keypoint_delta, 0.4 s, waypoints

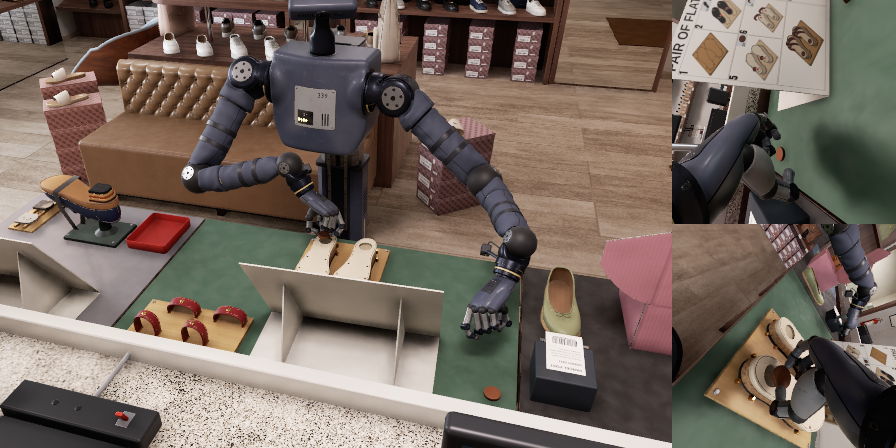R -45 919 1340, -7 96 -28, 96 -1 -27, 18, tips 17 24 107, 17 68 108, 6 45 63, -10 43 56, -22 42 51. L 329 926 949, 16 91 -39, 90 3 44, 31, tips 16 -15 107, 16 -78 107, 6 -44 74, -10 -40 66, -21 -39 60. Camera 988, -1 55 84, 100 1 0

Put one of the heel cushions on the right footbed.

R504506504514500496486500504t500504498i501494498m500500500r500499500l501500500 L481515409528489501528491483t500500500i500500500m500500500r500500500l500500499
